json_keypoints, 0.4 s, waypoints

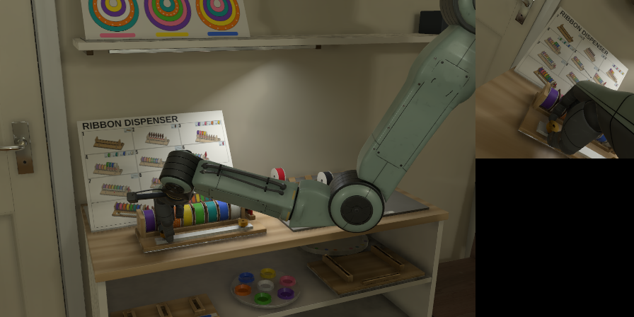R 630 294 43, 18 -9 -98, 89 -41 20, 8, tips 13 37 148, 26 74 150, 8 53 84, -13 50 76. Base. Camera -320 851 542, 74 -61 -28, -64 -77 0
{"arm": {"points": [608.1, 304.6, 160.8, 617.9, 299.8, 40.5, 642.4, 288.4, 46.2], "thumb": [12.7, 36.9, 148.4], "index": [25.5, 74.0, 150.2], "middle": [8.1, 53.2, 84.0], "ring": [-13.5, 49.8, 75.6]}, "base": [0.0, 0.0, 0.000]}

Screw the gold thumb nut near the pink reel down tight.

{"arm": {"points": [608.1, 305.0, 161.3, 616.3, 301.2, 40.6, 644.6, 288.1, 47.1], "thumb": [19.2, 32.8, 148.4], "index": [20.6, 79.4, 150.2], "middle": [8.0, 53.2, 84.0], "ring": [-13.5, 49.8, 75.7]}}
